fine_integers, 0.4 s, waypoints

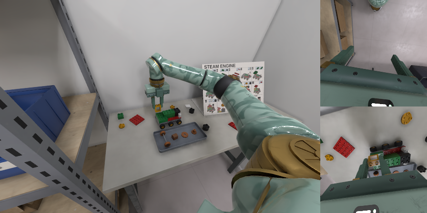R 557 -357 100, -1 -1 -100, -39 -92 1, 31. L 225 463 152, 0 -1 -100, -86 50 0, 110. Base. Head -42 36. Camera 205 -59 429, 60 -54 -59, -67 -74 0
55686,-35692,9994,30728,-6176,-153,3067,22523,46326,15198,15613,-27169,65,11000,0,0,0,-7327,6273

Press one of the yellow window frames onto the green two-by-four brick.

55518,-35773,9671,30745,-6158,-98,2075,22498,46316,15211,15616,-27168,74,11000,2,2,2,-7329,6260
